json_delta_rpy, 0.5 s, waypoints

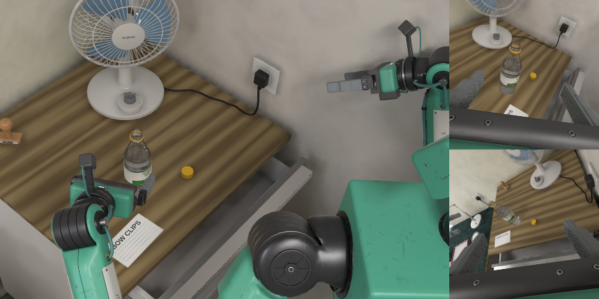R 518 88 1256, 29 83 -48, 74 -51 -43, 110. L 326 532 1160, 88 -23 -42, -23 -97 5, 110. Camera -458 428 2150, 65 -8 -75, -2 -100 8

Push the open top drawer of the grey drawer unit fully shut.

{"right": {"position": {"x": 0.7, "y": -0.6, "z": -88.5}}, "left": {"position": {"x": 0.9, "y": -0.3, "z": -89.0}, "rotation": {"roll": 0.1, "pitch": -0.1, "yaw": 0.0}}}
